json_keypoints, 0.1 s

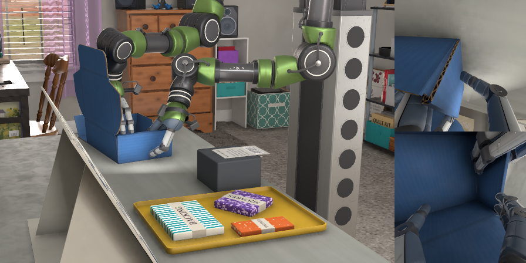R 573 22 63, -1 34 -94, -8 94 34, 121, tips 0 -66 145, 12 72 145, -12 72 145. L 502 97 19, 45 -21 -87, 6 98 -20, 2, tips 0 7 140, 12 -13 143, -12 -12 145. Base. Camera 1028 1551 454, -40 -88 -24, -91 41 1
{"right": {"points": [574.1, -18.4, 175.6, 578.5, -44.1, 38.9, 567.5, 88.3, 86.4], "thumb": [0.0, -66.4, 145.4], "index": [11.5, 71.8, 144.5], "middle": [-11.5, 71.6, 144.8]}, "left": {"points": [447.7, 121.9, 123.4, 502.8, 108.1, 17.1, 501.5, 86.5, 21.5], "thumb": [0.0, 6.6, 139.6], "index": [11.5, -13.4, 143.2], "middle": [-11.5, -11.8, 144.9]}, "base": [0.0, 0.0, 0.000]}

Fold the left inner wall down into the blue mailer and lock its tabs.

{"right": {"points": [569.7, -7.0, 156.1, 572.1, -40.4, 25.0, 564.0, 81.2, 53.5], "thumb": [0.0, -66.3, 144.9], "index": [11.5, 34.9, 150.5], "middle": [-11.5, 34.7, 149.8]}, "left": {"points": [448.2, 120.3, 120.3, 500.8, 106.9, 12.8, 499.6, 87.2, 16.5], "thumb": [0.0, -12.1, 129.8], "index": [11.5, 7.1, 135.8], "middle": [-11.5, 7.8, 135.3]}}
